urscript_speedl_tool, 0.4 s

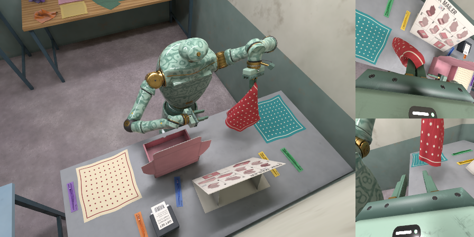R 171 1044 716, 90 20 39, 40 0 -92, 41. L 397 826 720, 11 86 -49, -82 -19 -53, 2. Base. Camera 2039, 1 84 55, 100 -1 0

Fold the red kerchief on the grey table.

speedl(in_tool([0.000, 0.000, 0.000, 0.00, 0.00, 0.00]), a=5) # right
rq_move(160) # right
speedl(in_tool([0.011, 0.001, -0.009, -0.30, 0.16, -0.45]), a=5) # left
rq_move(254) # left
set_base([0.000, 0.000, 0.000])
